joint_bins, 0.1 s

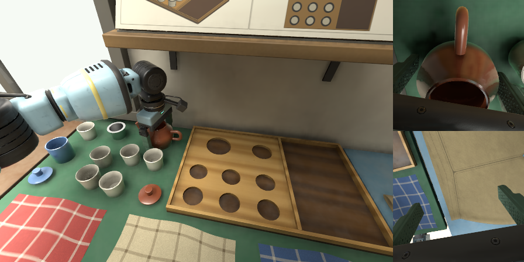R joints 44 117 5 107 120 -96 17, 383 -484 1026, 0 0 -100, 0 -100 0, 110. L joints 120 31 -85 70 86 -91 -63, 641 224 805, 1 0 -100, -98 22 -1, 110. Torso joints 296. Base. Head 12 40. Camera 231 17 1206, 75 15 -64, 20 -98 0

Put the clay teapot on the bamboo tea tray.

128 128 128 128 128 128 128 255 128 128 128 128 128 128 128 243 128 128 128 128 128 128
